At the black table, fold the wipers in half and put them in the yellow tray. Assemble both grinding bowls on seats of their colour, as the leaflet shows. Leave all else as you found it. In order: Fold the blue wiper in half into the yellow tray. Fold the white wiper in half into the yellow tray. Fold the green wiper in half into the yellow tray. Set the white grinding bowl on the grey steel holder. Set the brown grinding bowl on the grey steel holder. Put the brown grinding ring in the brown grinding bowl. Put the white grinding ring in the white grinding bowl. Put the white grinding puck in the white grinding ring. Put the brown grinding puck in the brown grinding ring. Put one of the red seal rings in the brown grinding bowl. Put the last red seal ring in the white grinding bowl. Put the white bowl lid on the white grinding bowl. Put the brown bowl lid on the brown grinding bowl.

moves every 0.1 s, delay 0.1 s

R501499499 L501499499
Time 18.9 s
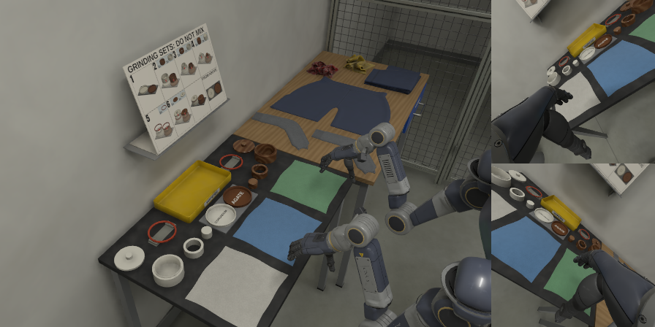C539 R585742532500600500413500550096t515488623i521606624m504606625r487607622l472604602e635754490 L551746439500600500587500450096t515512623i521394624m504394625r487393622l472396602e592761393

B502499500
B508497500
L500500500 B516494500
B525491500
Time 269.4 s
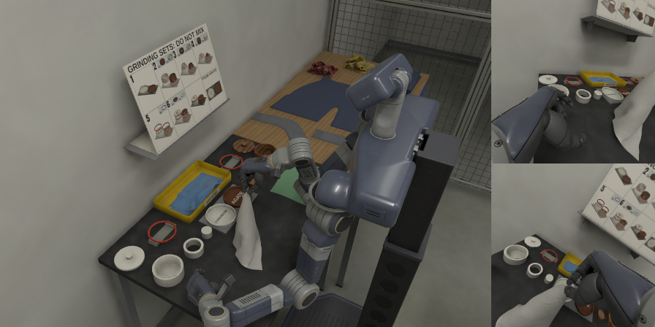C539 R501726496474597497412478542000t515531624i518546624m507544567r490542560l479541554e559749521 L475770440530564571586515451040t515491624i515416625m507456574r490460566l479461559e542766429

hold
hold
hold
hold
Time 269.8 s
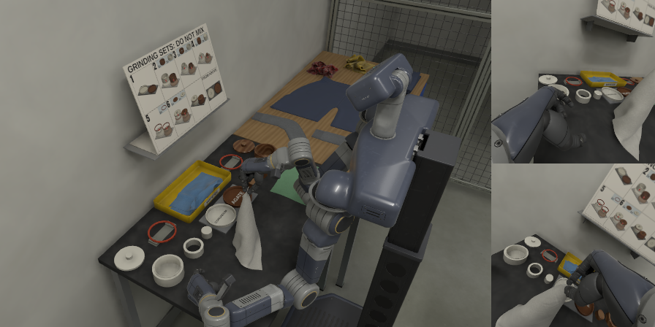C539 R501726496474597497412478542000t515531624i518546624m507544567r490542560l479541554e559749521 L475770440530564571586515451040t515491624i515416625m507456574r490460566l479461559e542766429

hold
hold
hold
hold
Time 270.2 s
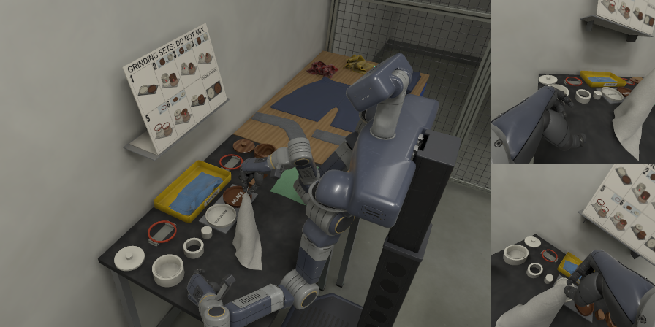C539 R501726496474597497412478542000t515531624i518546624m507544567r490542560l479541554e559749521 L475770440530564571586515451040t515491624i515416625m507456574r490460566l479461559e542766429

hold
hold
hold
hold
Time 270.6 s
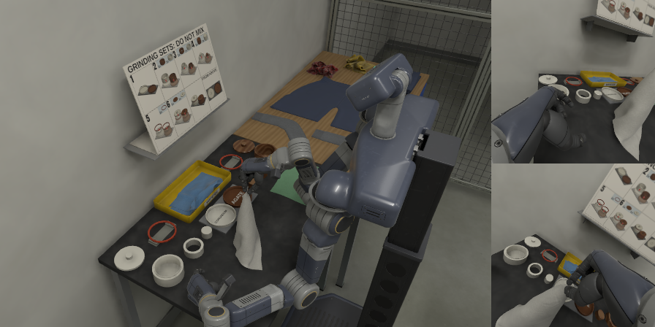C539 R501726496474597497412478542000t515531624i518546624m507544567r490542560l479541554e559749521 L475770440530564571586515451040t515491624i515416625m507456574r490460566l479461559e542766429

hold
hold
hold
hold
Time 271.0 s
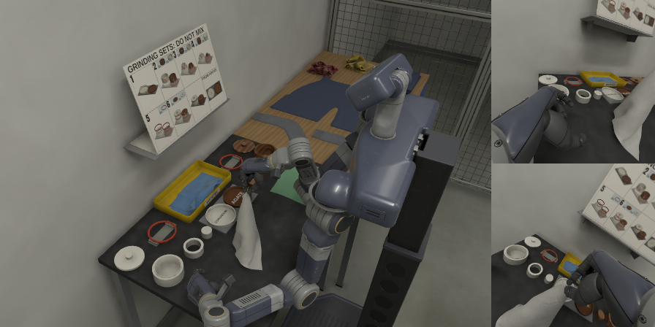C539 R501726496474597497412478542000t515531624i518546624m507544567r490542560l479541554e559749521 L475770440530564571586515451040t515491624i515416625m507456574r490460566l479461559e542766429

hold
hold
hold
hold
hold
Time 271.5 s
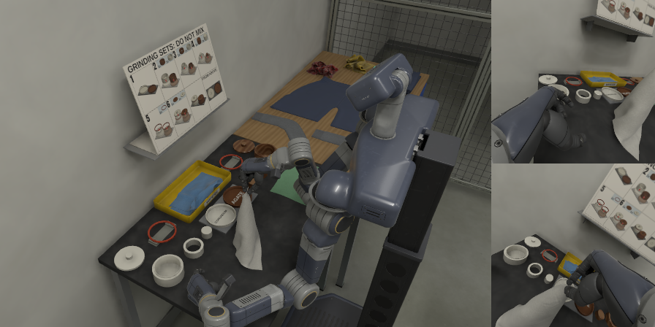C539 R501726496474597497412478542000t515531624i518546624m507544567r490542560l479541554e559749521 L475770440530564571586515451040t515491624i515416625m507456574r490460566l479461559e542766429

hold
hold
hold
hold
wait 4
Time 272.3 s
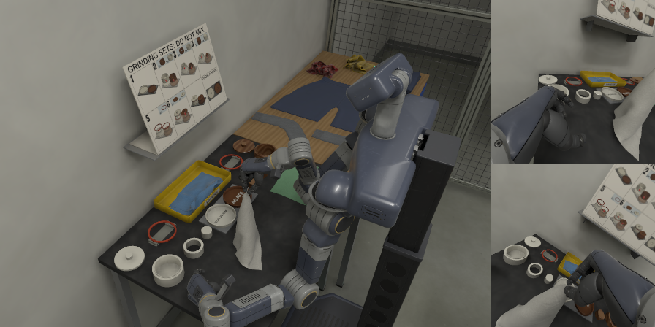C539 R501726496474597497412478542000t515531624i518546624m507544567r490542560l479541554e559749521 L475770440530564571586515451040t515491624i515416625m507456574r490460566l479461559e542766429

hold
hold
hold
hold
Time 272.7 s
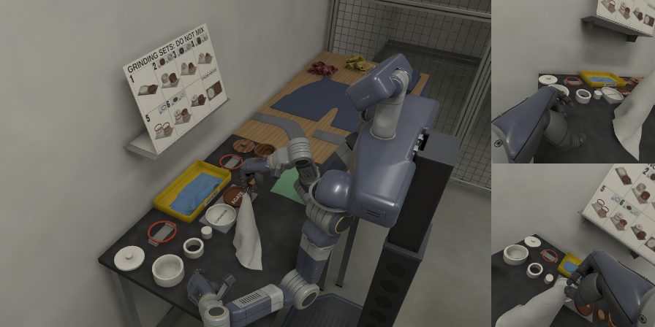C539 R501726496474597497412478542000t515531624i518546624m507544567r490542560l479541554e559749521 L475770440530564571586515451040t515491624i515416625m507456574r490460566l479461559e542766429

hold
hold
hold
hold
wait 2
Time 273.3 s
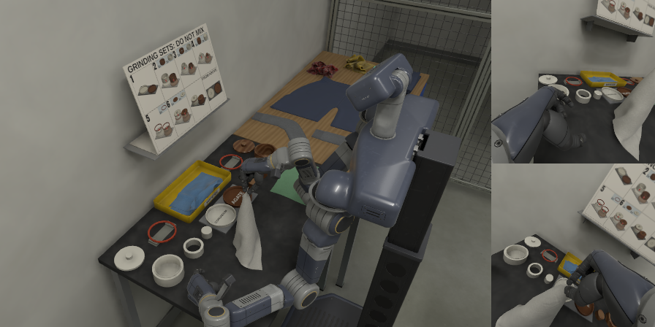C539 R501726496474597497412478542000t515531624i518546624m507544567r490542560l479541554e559749521 L475770440530564571586515451040t515491624i515416625m507456574r490460566l479461559e542766429

hold
hold
hold
hold
hold
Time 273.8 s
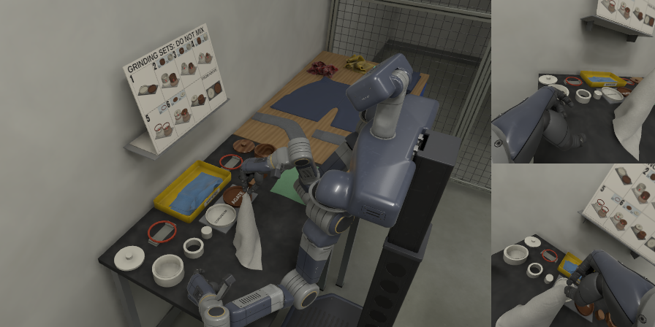C539 R501726496474597497412478542000t515531624i518546624m507544567r490542560l479541554e559749521 L475770440530564571586515451040t515491624i515416625m507456574r490460566l479461559e542766429

hold
hold
hold
hold
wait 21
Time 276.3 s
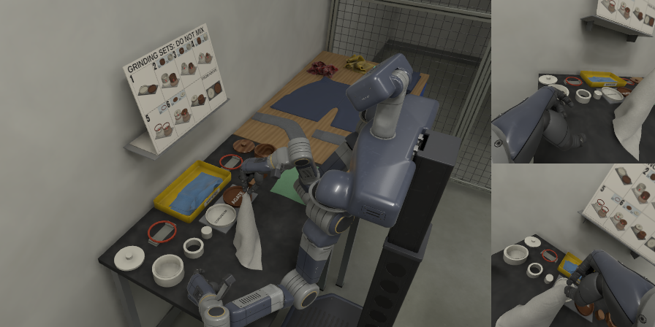C539 R501726496474597497412478542000t515531624i518546624m507544567r490542560l479541554e559749521 L475770440530564571586515451040t515491624i515416625m507456574r490460566l479461559e542766429

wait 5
R502498501500498501500
R503496501500495501500
R503495502500492500500
R503494502500490500500
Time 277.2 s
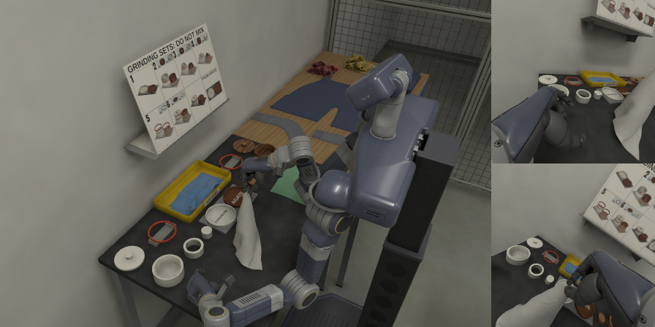C539 R501725496474596496410477537000t515531624i518546624m507544567r490542560l479541554e559749521 L475770440530564571586515451040t515491624i515416625m507456574r490460566l479461559e542766429

R503492502499488500500
R503492502500487500500
R503492502500487501500
R503492502500487501500
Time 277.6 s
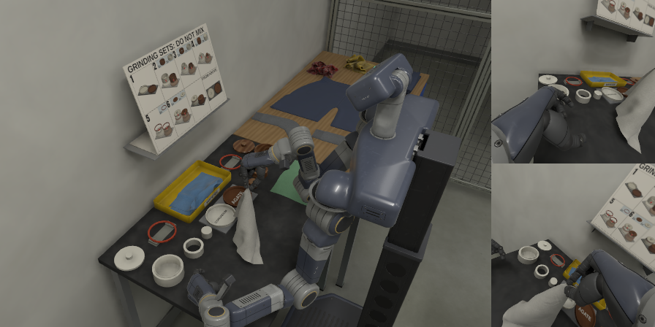C539 R502722496475596491405477520000t515531624i518546624m507544567r490542560l479541554e558749523 L475770440530564571586515451040t515491624i515416625m507456574r490460566l479461559e542766429

R503492502500487500500
R503492502500487500500
R503491503499487500500
R503490502499487500500
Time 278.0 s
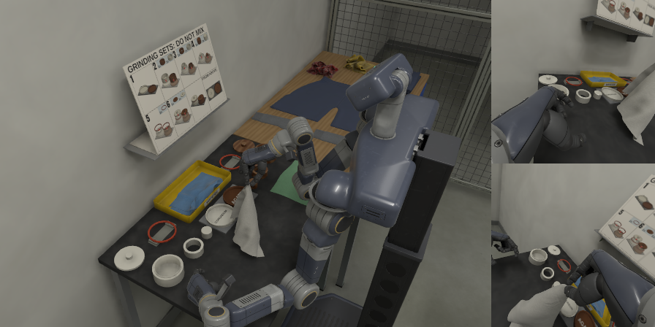C539 R502719497477596486403477501000t515531624i518546624m507544567r490542560l479541554e557748525 L475770440530564571586515451040t515491624i515416625m507456574r490460566l479461559e542766429

R503490502500487500500
R502491502500488500500
R502492502500488500500
R503494502500487500500
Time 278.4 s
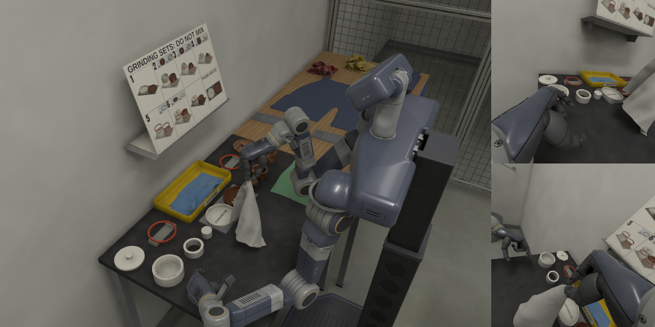C539 R503715497480596482404477482000t515531624i518546624m507544567r490542560l479541554e555745527 L475770440530564571586515451040t515491624i515416625m507456574r490460566l479461559e542766429

R503496503500487500500
R502498502500487500500
R502499502500487500500
R502499502500487500500
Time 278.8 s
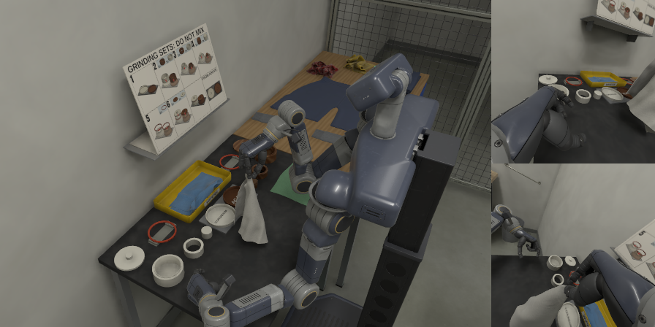C539 R504714498485596479410477463000t515531624i518546624m507544567r490542560l479541554e553744529 L475770440530564571586515451040t515491624i515416625m507456574r490460566l479461559e542766429

R503499502500487500500
R503500502499487500500e499498513
R502500502499487500500e499498519
R502499503500488500500e498496519
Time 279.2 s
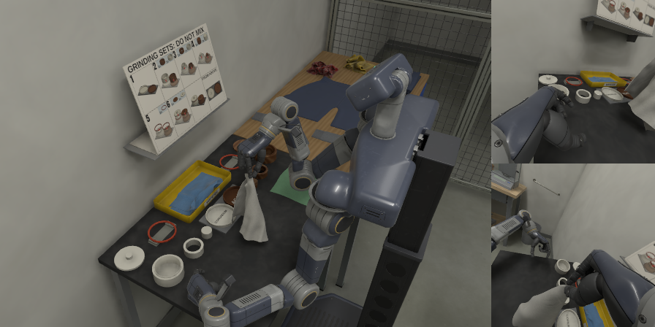C539 R504714498489596476419477446000t515531624i518546624m507544567r490542560l479541554e552743533 L475770440530564571586515451040t515491624i515416625m507456574r490460566l479461559e542766429

R503499502500488500500e499495518
R503500501500487500500e499495517
R502500501500487500500e499495517
R502500502500487500500e499494517
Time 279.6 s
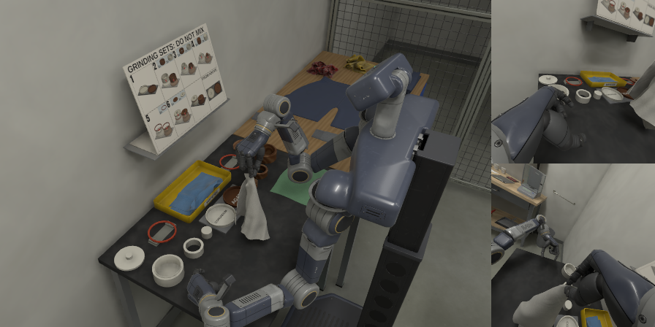C539 R505714499494596474431477431000t515531624i518546624m507544567r490542560l479541554e552741541 L475770440530564571586515451040t515491624i515416625m507456574r490460566l479461559e542766429

R502499503499487500500e499494517
R503499502499487500500e499493516
R503499502500487500500e499492515
R502500502500487500500e499491515
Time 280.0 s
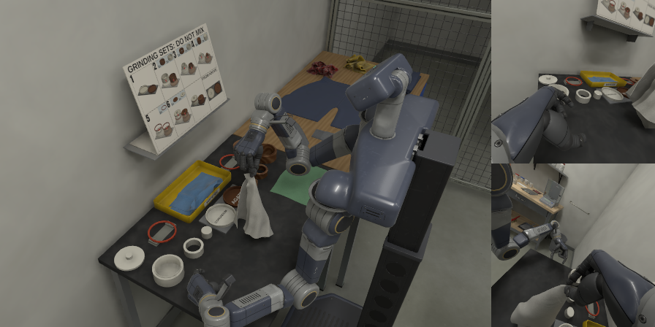C539 R505714500499596473446477419000t515531624i518546624m507544567r490542560l479541554e551738548 L475770440530564571586515451040t515491624i515416625m507456574r490460566l479461559e542766429

R502500501500487500500e499491515
R502499501500488500500e498490514
R502499502500488500500e498490513
R503500502499487500500e498489512
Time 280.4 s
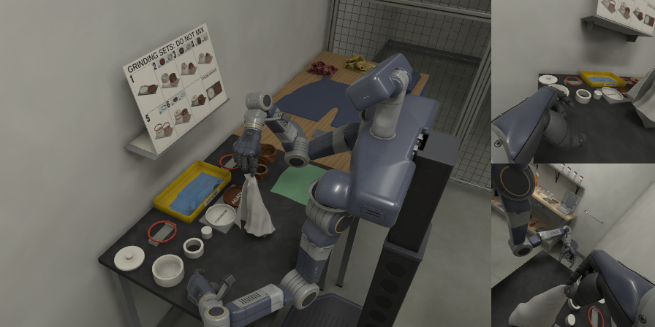C539 R506714500504596474463477410000t515531624i518546624m507544567r490542560l479541554e550734554 L475770440530564571586515451040t515491624i515416625m507456574r490460566l479461559e542766429

R503499502499487500500e498488512
R502499502500487500500e497486511
R502500502500489500500e497487510
R503500501500490500500e498488509
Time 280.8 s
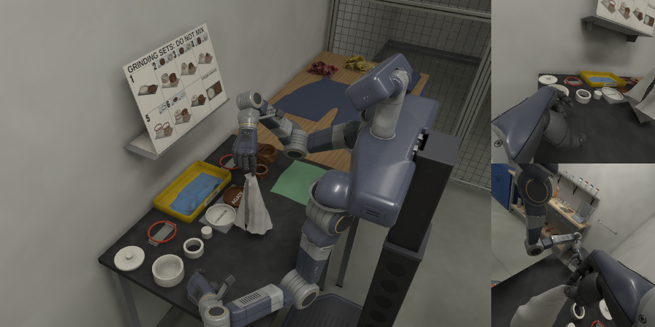C539 R506714501510596475482477404000t515531624i518546624m507544567r490542560l479541554e549728560 L475770440530564571586515451040t515491624i515416625m507456574r490460566l479461559e542766429

R502499501500493501500
R502499501500495501500e499492505
R502500500
hold
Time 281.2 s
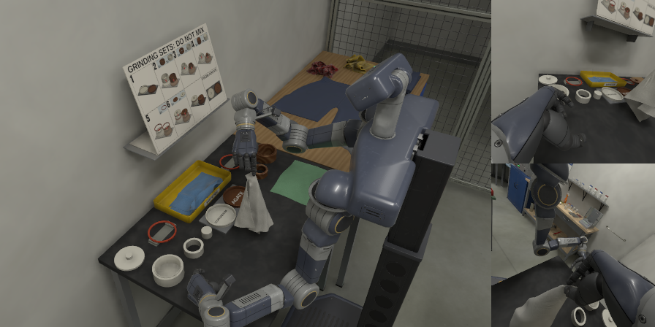C539 R507714501511596476492477403000t515531624i518546624m507544567r490542560l479541554e549724563 L475770440530564571586515451040t515491624i515416625m507456574r490460566l479461559e542766429

hold
hold
hold
hold
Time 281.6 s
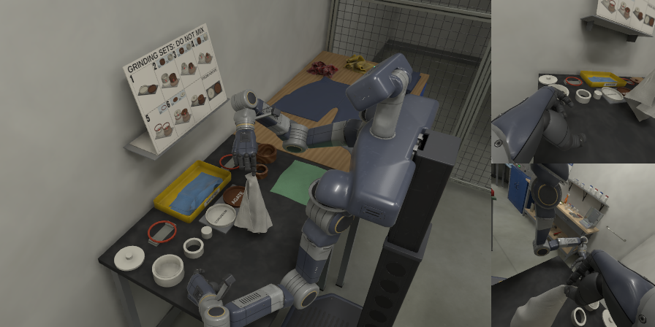C539 R507714501511596476492477403000t515531624i518546624m507544567r490542560l479541554e549724563 L475770440530564571586515451040t515491624i515416625m507456574r490460566l479461559e542766429

hold
hold
hold
hold
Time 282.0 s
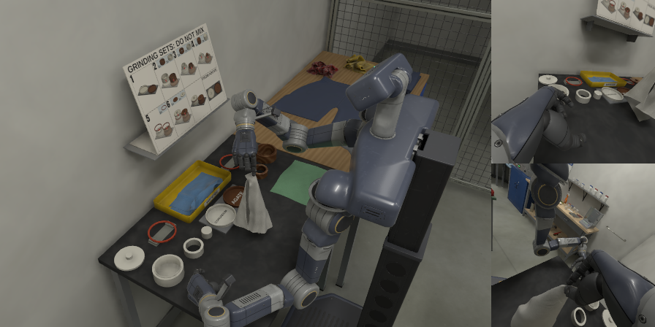C539 R507714501511596476492477403000t515531624i518546624m507544567r490542560l479541554e549724563 L475770440530564571586515451040t515491624i515416625m507456574r490460566l479461559e542766429

hold
hold
hold
hold
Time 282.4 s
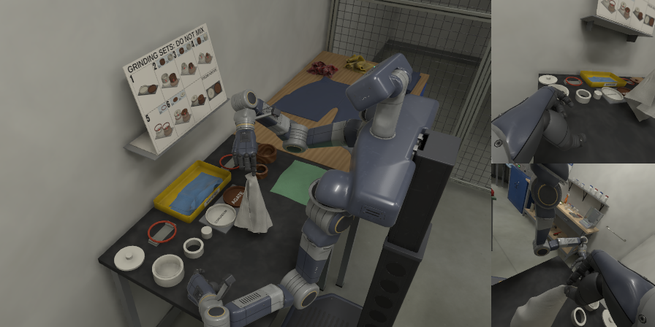C539 R507714501511596476492477403000t515531624i518546624m507544567r490542560l479541554e549724563 L475770440530564571586515451040t515491624i515416625m507456574r490460566l479461559e542766429

hold
hold
hold
hold
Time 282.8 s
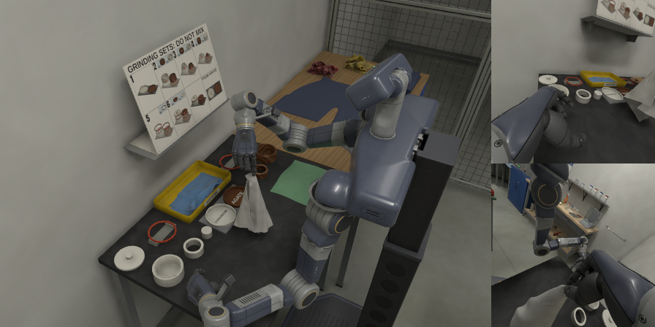C539 R507714501511596476492477403000t515531624i518546624m507544567r490542560l479541554e549724563 L475770440530564571586515451040t515491624i515416625m507456574r490460566l479461559e542766429

hold
hold
hold
hold
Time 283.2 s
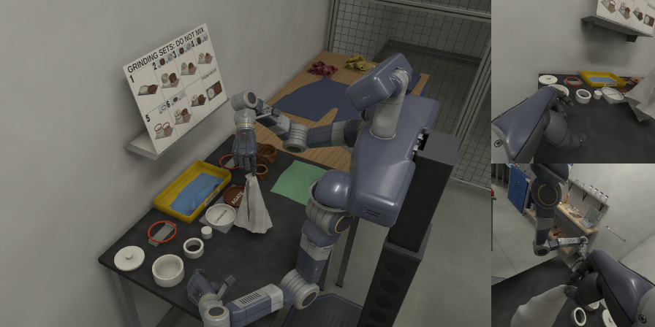C539 R507714501511596476492477403000t515531624i518546624m507544567r490542560l479541554e549724563 L475770440530564571586515451040t515491624i515416625m507456574r490460566l479461559e542766429

hold
hold
hold
hold
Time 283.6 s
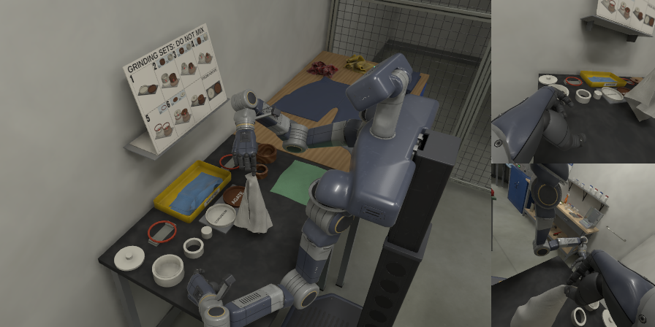C539 R507714501511596476492477403000t515531624i518546624m507544567r490542560l479541554e549724563 L475770440530564571586515451040t515491624i515416625m507456574r490460566l479461559e542766429

hold
hold
hold
hold
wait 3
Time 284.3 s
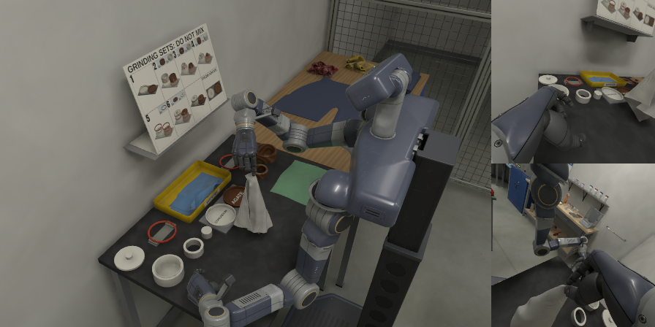C539 R507714501511596476492477403000t515531624i518546624m507544567r490542560l479541554e549724563 L475770440530564571586515451040t515491624i515416625m507456574r490460566l479461559e542766429

hold
hold
hold
hold
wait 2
